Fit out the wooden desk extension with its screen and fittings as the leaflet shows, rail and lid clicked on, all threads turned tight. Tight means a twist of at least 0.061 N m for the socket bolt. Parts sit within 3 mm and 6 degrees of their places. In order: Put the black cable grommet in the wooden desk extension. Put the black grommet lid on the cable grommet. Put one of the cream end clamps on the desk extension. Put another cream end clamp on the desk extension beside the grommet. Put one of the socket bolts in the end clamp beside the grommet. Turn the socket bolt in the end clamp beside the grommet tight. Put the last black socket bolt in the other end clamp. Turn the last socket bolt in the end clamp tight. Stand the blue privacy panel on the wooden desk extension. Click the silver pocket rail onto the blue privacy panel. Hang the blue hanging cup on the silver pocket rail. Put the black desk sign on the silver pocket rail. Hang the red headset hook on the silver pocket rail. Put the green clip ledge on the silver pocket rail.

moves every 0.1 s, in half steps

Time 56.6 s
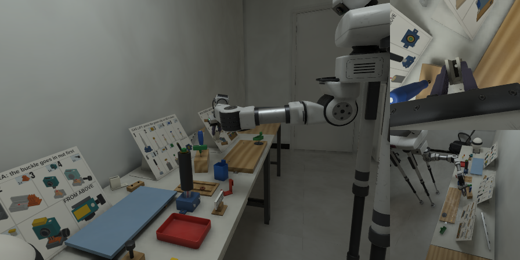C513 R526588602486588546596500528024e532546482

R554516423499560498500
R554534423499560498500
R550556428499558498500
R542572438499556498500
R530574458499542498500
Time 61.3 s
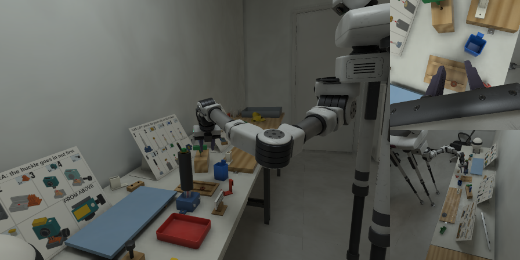C513 R507583515498588547600500505038e548552408

R498500497
R500500500
hold
B503500500
B512499500
B524499500
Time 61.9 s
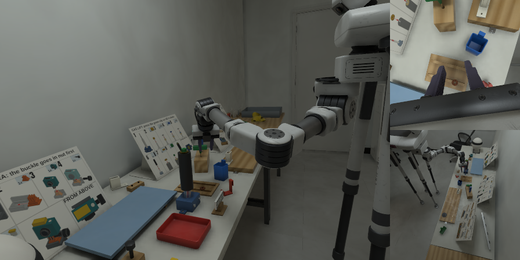C513 R506583516498588547600500505038e546552409

B536499500
B546499500
B554499500
B560499500
B564499500
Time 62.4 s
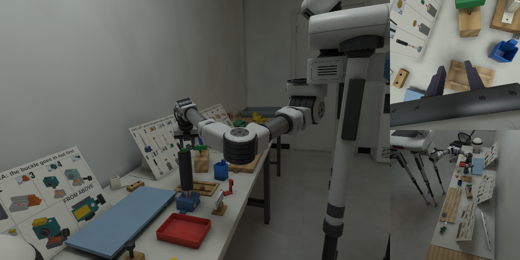C513 R482583527498588547600500505038e523552420

B565498500
B564498500
B559499500
B553499500
B544499500
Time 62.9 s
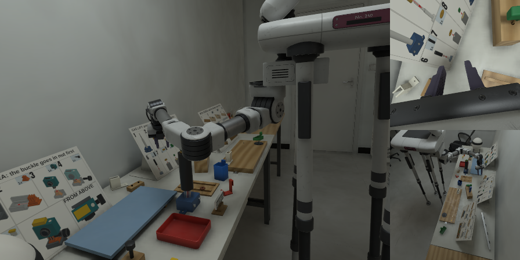C513 R455583541498588547600500505038e494552434

B534499500
B522500500
B510500500
hold
hold
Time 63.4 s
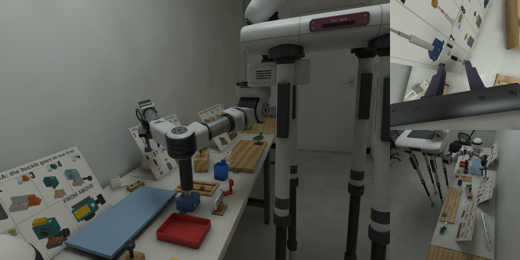C513 R443583546498588547600500505038e484552439

hold
hold
hold
hold
R474510486494490499500
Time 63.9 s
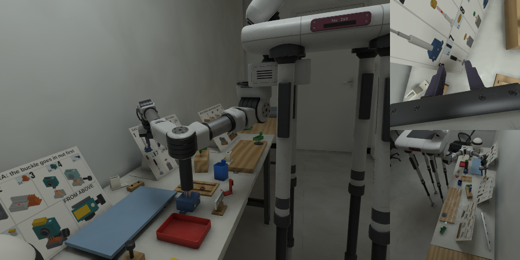C513 R443583546498588547600500505038e484552439

R442522471489478498530
R418534457483464497500
R402540448479454495500
R396542442477450491500
R396542442478454493500
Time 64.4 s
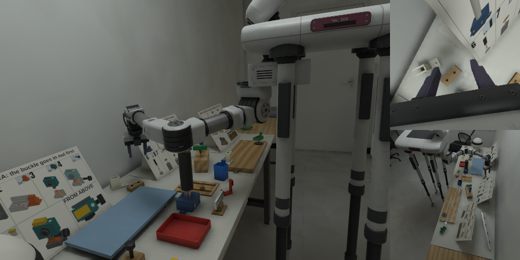C513 R421592535489595531593498538067e480547444

R397544447485468496500
R403548452493484497500
R425552468497494499500
R454552485
R479532497
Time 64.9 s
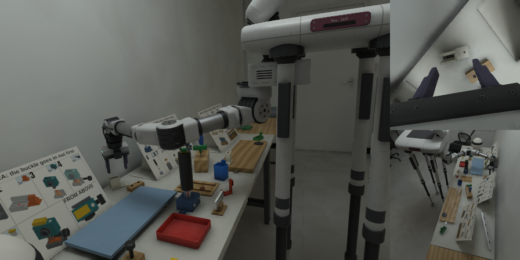C513 R400603525488597522585498552068e475549453

R493512500
hold
hold
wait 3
R502498499
hold
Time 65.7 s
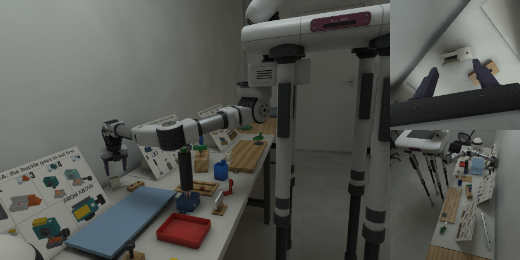C513 R399606525488597522585499552068e475550453

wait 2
R501502502
Re496474501
R500500500e498456497
Re496454501
hold
